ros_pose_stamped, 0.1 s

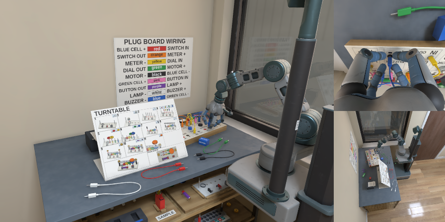R 546 -58 69, 30 2 -95, 56 81 19, 30, tips 0 -24 157, 25 0 158, 0 25 157, -25 0 157. Base. Camera -468 866 610, 81 -49 -33, -51 -86 2
pose: {position: {x: 0.5465, y: -0.0576, z: 0.0689}, orientation: {x: 0.304, y: 0.941, z: 0.057, w: 0.141}}
gripper: {position: 0.0304}
thumb: {thumb_x: 0.0000, thumb_y: -0.0243, thumb_z: 0.1574}
index: {index_x: 0.0245, index_y: 0.0000, index_z: 0.1577}
middle: {middle_x: 0.0000, middle_y: 0.0251, middle_z: 0.1570}
ring: {ring_x: -0.0252, ring_y: 0.0000, ring_z: 0.1572}
base: {forward: 0.0000, left: 0.0000, turn_left: 0.000}

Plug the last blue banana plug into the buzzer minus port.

pose: {position: {x: 0.5519, y: -0.0557, z: 0.0711}, orientation: {x: 0.366, y: 0.928, z: 0.029, w: 0.062}}
thumb: {thumb_x: 0.0000, thumb_y: -0.0238, thumb_z: 0.1574}
index: {index_x: 0.0251, index_y: 0.0000, index_z: 0.1576}
middle: {middle_x: 0.0000, middle_y: 0.0249, middle_z: 0.1570}
ring: {ring_x: -0.0257, ring_y: 0.0000, ring_z: 0.1569}
base: {forward: -0.0001, left: 0.0000, turn_left: 0.000}
